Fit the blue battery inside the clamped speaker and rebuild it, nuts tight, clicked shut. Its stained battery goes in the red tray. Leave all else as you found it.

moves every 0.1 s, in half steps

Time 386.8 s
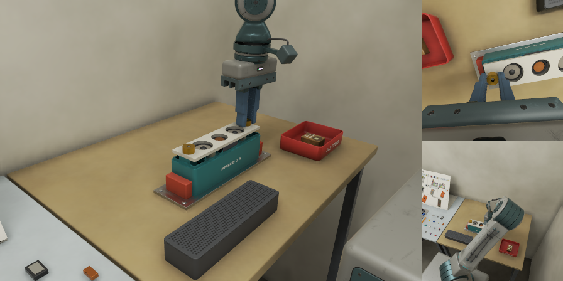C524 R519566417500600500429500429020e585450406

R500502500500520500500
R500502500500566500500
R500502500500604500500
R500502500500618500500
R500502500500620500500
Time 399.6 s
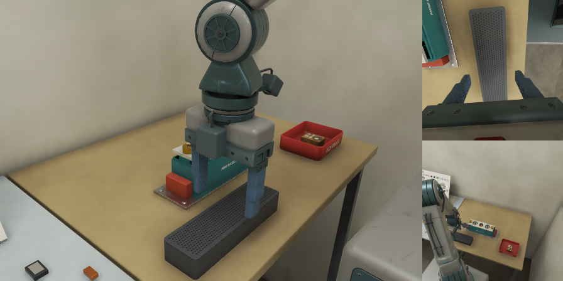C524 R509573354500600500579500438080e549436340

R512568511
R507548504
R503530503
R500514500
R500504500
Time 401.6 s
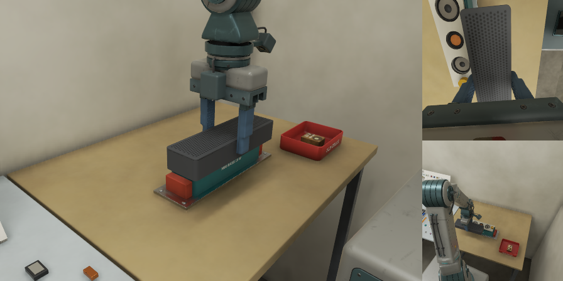C524 R507559380500600499579500438059e555433349

R493462613
R493468605
R494494574
R497520538
R498522514
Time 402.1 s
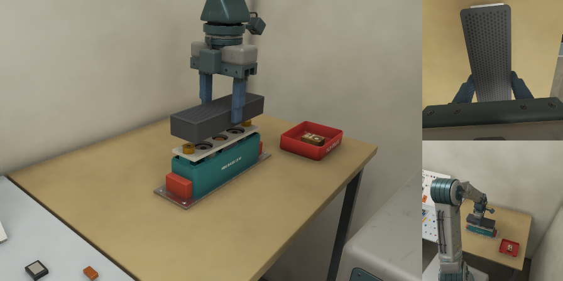C524 R506557399500600499579500438059e552436357

hold
hold
hold
hold
hold
R500522500
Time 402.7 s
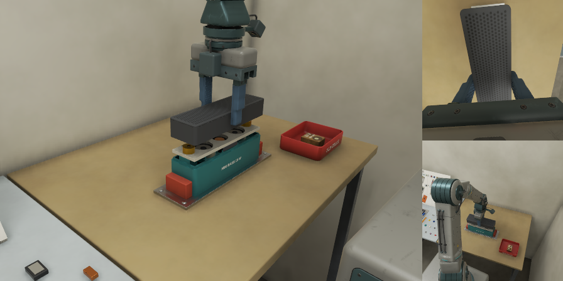C524 R506557399500600500579500438059e551437358

R500542500501500499500
R500544500
R500530500
R503524500
R501524499
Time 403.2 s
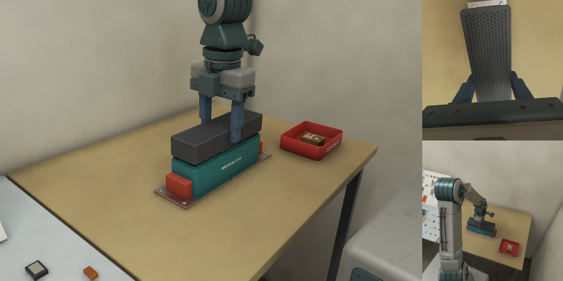C524 R506566400500600500578500438059e546440360

R501516499
hold
hold
hold
R500508500
R500514500
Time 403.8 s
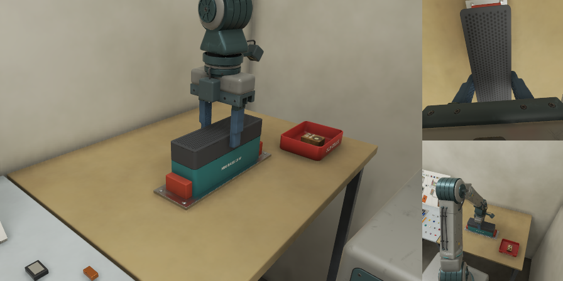C524 R506568400500600500578500438059e545441361

R500520500
R501526499
hold
R501522499
R501514499
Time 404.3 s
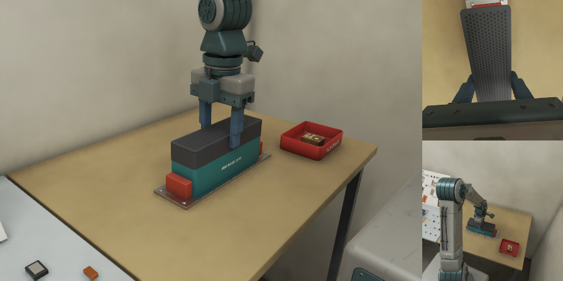C524 R505568400500600500578500438059e544441362

R501506499
R501500499
R501496499
R501494499
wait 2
R501498499500500500500
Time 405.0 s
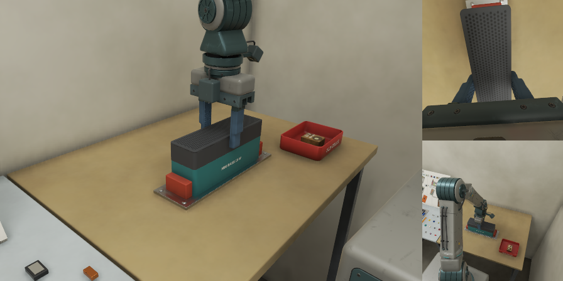C524 R505568400500600500578500438059e545441361

hold
hold
hold
R500500500
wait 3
R500500500500500500521
hold
hold
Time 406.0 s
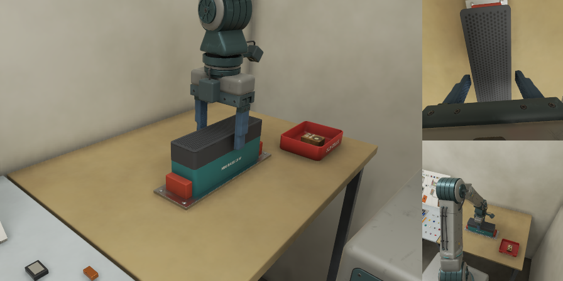C524 R505568400500600500578500438080e545441361

hold
R500494500
R501472499
R501446499501500499500
R501420501
R499404501
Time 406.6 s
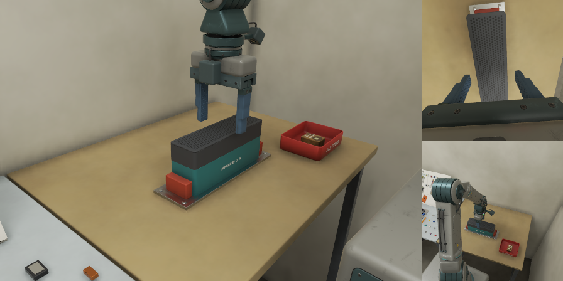C524 R506560399500600500578500438080e551437358

R499398501500500500500
R500404500
R500426500
R500450500
R500476500
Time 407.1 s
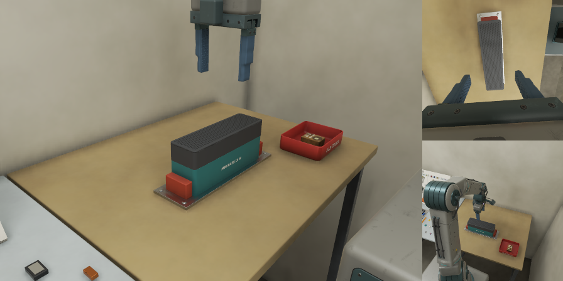C524 R506536399500600500579500438080e563431353

hold
hold
hold
hold
hold
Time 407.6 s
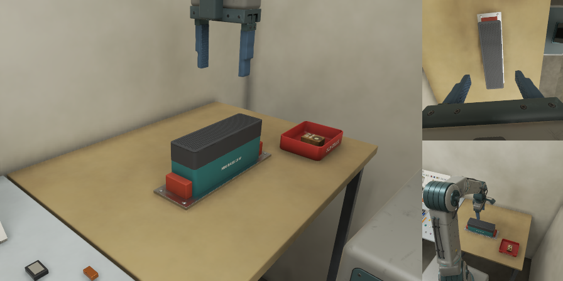C524 R506535400500600500579500438080e564431353

hold
hold
hold
hold
hold
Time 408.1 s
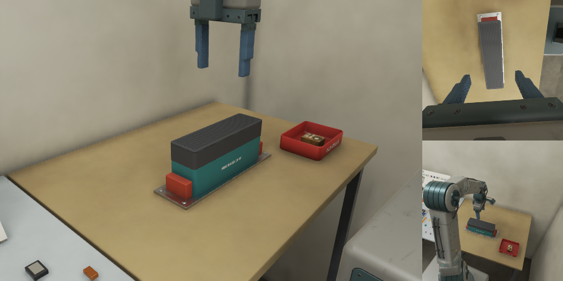C524 R506535400500600500579500438080e564431353

done
